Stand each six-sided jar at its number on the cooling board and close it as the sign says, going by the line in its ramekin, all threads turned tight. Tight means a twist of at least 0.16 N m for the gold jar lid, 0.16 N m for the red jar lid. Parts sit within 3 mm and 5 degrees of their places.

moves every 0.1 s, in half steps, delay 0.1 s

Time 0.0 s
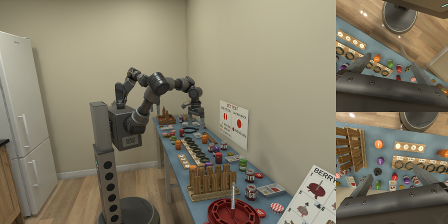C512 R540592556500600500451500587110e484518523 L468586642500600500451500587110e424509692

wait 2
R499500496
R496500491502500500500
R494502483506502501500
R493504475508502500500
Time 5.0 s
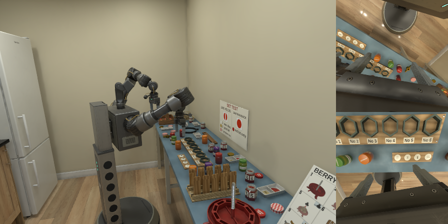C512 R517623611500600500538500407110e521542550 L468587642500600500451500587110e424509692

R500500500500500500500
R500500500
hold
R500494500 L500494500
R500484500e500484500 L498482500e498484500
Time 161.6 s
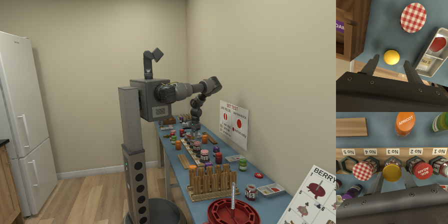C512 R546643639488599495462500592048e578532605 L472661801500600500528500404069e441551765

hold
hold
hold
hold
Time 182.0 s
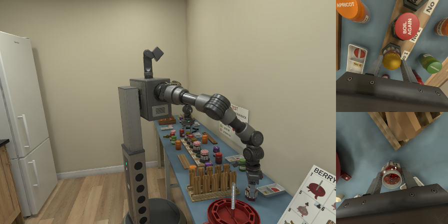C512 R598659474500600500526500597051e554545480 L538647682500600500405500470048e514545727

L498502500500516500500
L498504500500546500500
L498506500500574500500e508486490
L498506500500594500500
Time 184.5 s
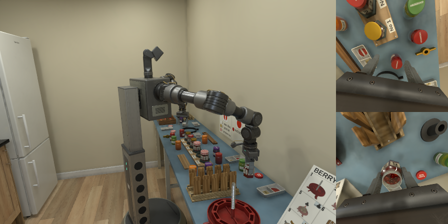C512 R603639498500600500503500600051e553539478 L527634706500600500408500539069e501527742

R504482630500460500500 L446528612500452500500
R493480630500460500500 L446534612500452500500e401534554
R483480629500460500500 L448540609500454500500e405542545
R474482628500458502500e553492556 L448546609502456500500
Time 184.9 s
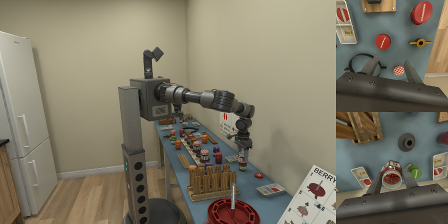C512 R604635526501600500474501597051e563540486 L517640729500600500400500505069e479534757

R465482624500458502500e552492560 L454550600502460500500
R455480622502458502500e550490563 L460554588500464500500
R443482615502458500500e547496566 L469556564500472500500
R436482610500458500500e546496572 L479552543502480500500
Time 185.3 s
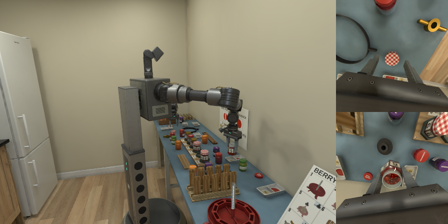C512 R596631552500600500445500584051e574539499 L507652750500600499403499476069e463541762

R427482608500460502500e552484587 L489544523
R422482601500460502500e547476594 L495532507
R412480597502460500500e543474605 L500516500
R407484590500462500500e541470622
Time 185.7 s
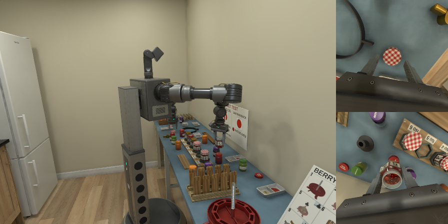C512 R580628575500600500423500563051e584536517 L505660754500600500405500470069e462547762

R403498582500464502500e533486634
R404518576500466502500 L500500498
R420550558500474502500
R439578542500480500500
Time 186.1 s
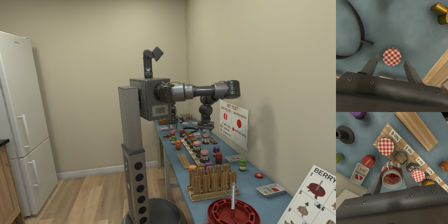C512 R560629592500600500409500541051e592534544 L505660754500600500404500470069e462547762

R465586520
R483576508502496500500
R496554501
R500534498500498500500
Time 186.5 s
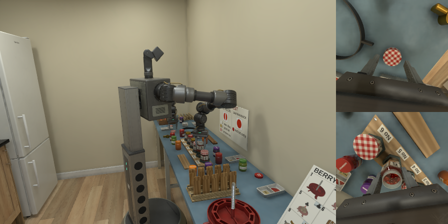C512 R553648596500600500406500535051e591553557 L505660754500600500404500470069e462547762

R500516500
R500502500500500500500
R500498500
hold
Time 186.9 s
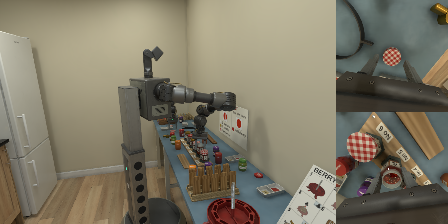C512 R553650596500600500406500535051e591554556 L505660754500600500404500470069e462547762

hold
R500512502 L498516500
R500524502 L498532502
R498528500 L498534502
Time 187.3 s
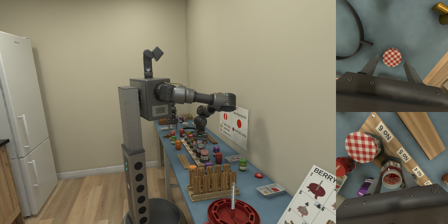C512 R553653597500600500406500535051e590557556 L505664754500600500404500470069e463549761

R500522500 L500524500
R500512500
L500502500
hold
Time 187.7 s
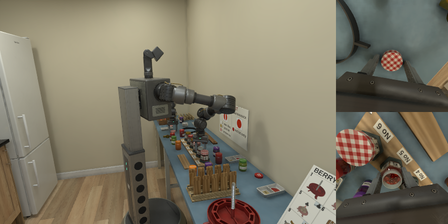C512 R553655597500600500406500535051e590559556 L505667754500600500404500470069e464551761

hold
R500502500500500500517 L500500500500500500479
hold
hold
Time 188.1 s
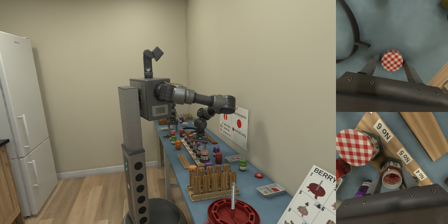C512 R553655597500600500406500535055e590559556 L505667754500600500404500470069e464552761

hold
hold
hold
R500496498 L500494498
R500472500 L501472496500498500504
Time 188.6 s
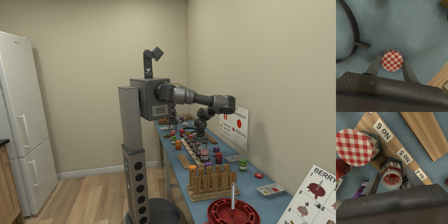C512 R553655597500600500406500535068e590559556 L505666754500600500404500470055e464551761

R502442498500502500500 L506446489500494500500
R510412490502506500500 L519424463500484500500
R525400474502510500500 L531418434500474500500
R553422450502520500500 L541426413500464500500
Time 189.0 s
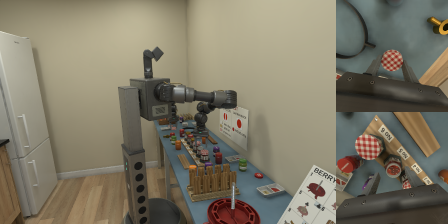C512 R556639595500600501408500538068e592546552 L508652747500600500408501460055e464544762

R579452428502530500500e489444372 L548440400500458500500
R591484417504534499500e474468358 L551454393498456502500e576484473
R596500414503536497500 L554460388498454502500e589486465
R594510412503536497500 L552470391500454500500e589494458
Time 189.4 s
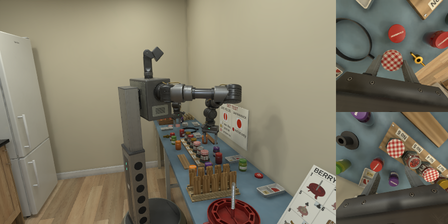C512 R571633580502600503417500556068e589538530 L518642727500600500423500436055e474541759

R594510414503536497500 L552476391500454500500e593496449
R594508416503536495500 L550478391500452500500
R594508416501536496500 L552480391500452500500
R594510414501536496500 L551490393498456500500
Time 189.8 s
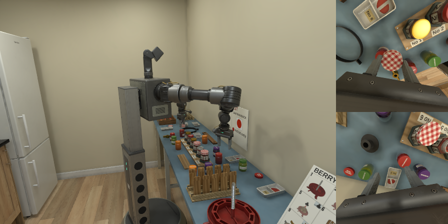C512 R594635560505600504438500578068e578538504 L530636701500600501453501412055e498540744

R596510414503536495500 L546500400498458500500
R594508414503536495500e482498473 L536514423500466500500
R594510414501536496500 L527526443500476498500
R591520419501534494500 L512528471500486498500
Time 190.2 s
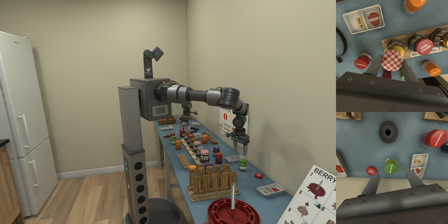C512 R612637543508600505458499591068e573539498 L537638685499600500474500403055e509543733

R586534422499534494500 L502526491
R572558435499528496500 L500516502
R557578451499520496500
R533582470499512496500
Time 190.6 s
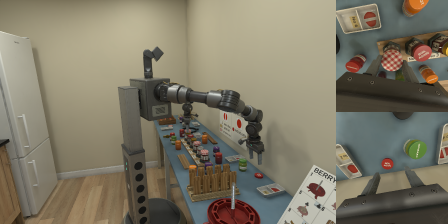C512 R628646527511599503479500598068e574543500 L538642682500600500478500402055e512547730

R514574487500506498500
R504552499e509524525
R499534504
R499516504500500498500
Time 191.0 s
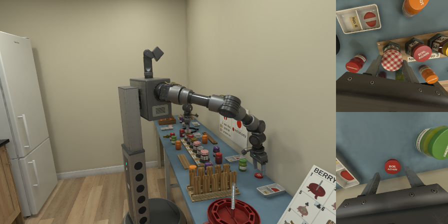C512 R632661524512599502483500599068e578552507 L538642682500600500478500402055e511547730

L500500500
hold
hold
hold
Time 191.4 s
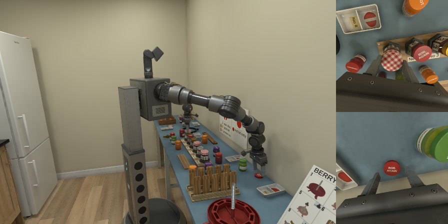C512 R632661525513599502483500599068e578552507 L538642682500600500478500402055e512547730

hold
R498514500e500516498 L500514498
R498528498e501524504 L498526498
R500528498 L498526498
R502518500 L502520500
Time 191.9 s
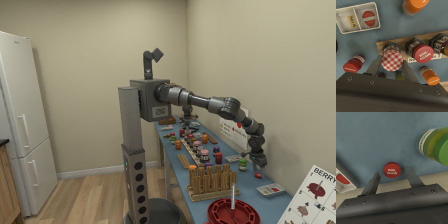C512 R631665524513599502483500599068e578555508 L538646682500600500478500402055e512551729

R498512500
hold
hold
hold
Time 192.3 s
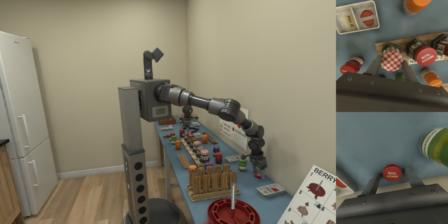C512 R631667524513599502483500599068e578557509 L538648682500600500478500402055e512552729

R500498500500500500468 L498502500500500500514
hold
hold
R500500500
L500500500
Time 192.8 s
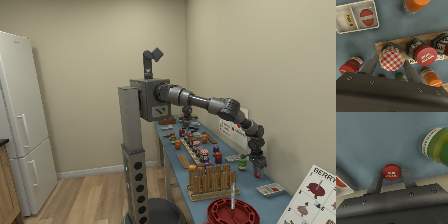C512 R631667524513599502483500599048e578556508 L538648682500600500478500402069e512552729

hold
R498484500 L500486500
R498456500500498500500 L500458502
R487428505500482500500 L494432518e494436518
R470408513500458500500 L483418545500498500500e475412538
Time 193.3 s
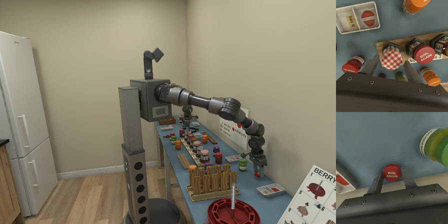C512 R631663524513599502483500598048e577554506 L538644682500600500478500402069e512549730

R453410518500438500500 L473428575500496500500
R442432525500422502500 L465454602
R439458530500414502500 L461480615500496502500
R441476531500412502500 L462500619500494502500
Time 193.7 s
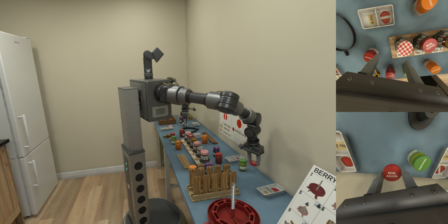C512 R623646528511599507444500583048e571543496 L533630696501600500480500402069e502535741

R441486531500410502500e488484484 L462512619500494500500e411500560
R443490531500412500500e494486491 L461518615500496500500e411500554
R441492531500412500500e497490495 L460520617500496500500e412514548
R441492531500412502500 L462520617500494500500
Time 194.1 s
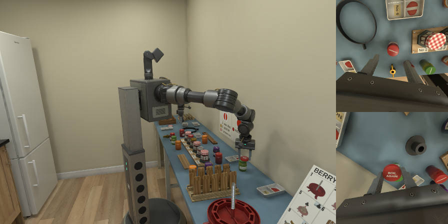C512 R610642535504599512405500531048e568540492 L525632722500600500484500401069e483535755

R444492533500410502500 L460522617
R446492534500412500500 L462522617500496500500
R448492534500412500500 L464522616502494500500
R450492533500412500500 L461522615502494500500
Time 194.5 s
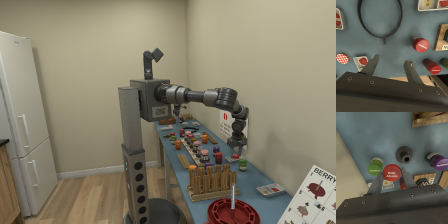C512 R598640542496599512406500467048e569539492 L517636747500600499487499401069e466538762

R450492533500412502500 L461524615502496500500
R451492537500412502500 L461528615500496500500e477508505
R453492537500412500500 L463530612500496500500
R453492539500412500500 L463532614502494500500
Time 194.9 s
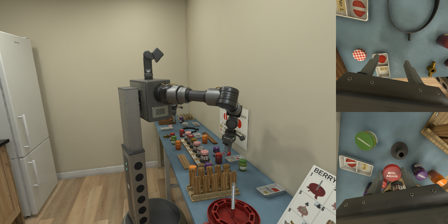C512 R587638549489599507445500416048e573538497 L509642771500600499491499400069e458540764

R455492538500412502500 L464538608502494500500
R457492540500412502500 L467544601502496500500
R460492541500412500500 L473548584
R460494541500412500500e535494566 L482552559502498500500
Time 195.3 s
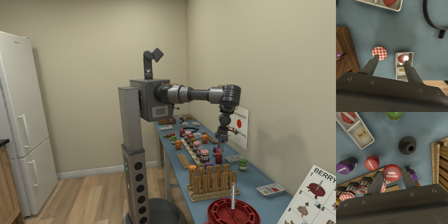C512 R577636558487599498516500401048e581536510 L501651797500600500494500400069e462549762

R460494543500412500500e535492576 L491548533
R463494545500412502500e533492579 L497538513
R465494544500414502500e529494580 L500522502
R465496546500412502500e527496588
